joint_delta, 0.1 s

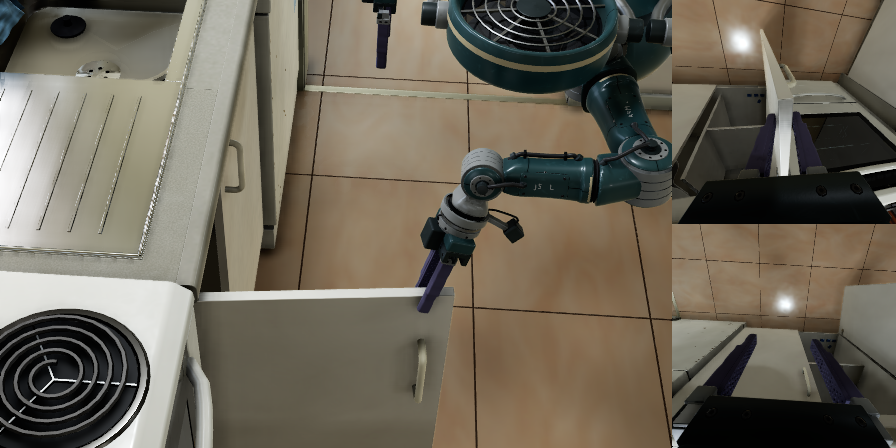R joints 93 8 -75 80 -90 105 -107, 348 -12 994, 0 0 -100, 0 100 0, 80. L joints 81 111 -84 111 79 -71 16, 246 505 932, 28 22 -93, -24 96 15, 23. Torso joints 524. Camera 283 1546 2185, 6 -68 -73, -99 -11 2

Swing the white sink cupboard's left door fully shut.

L494464518576506468659497
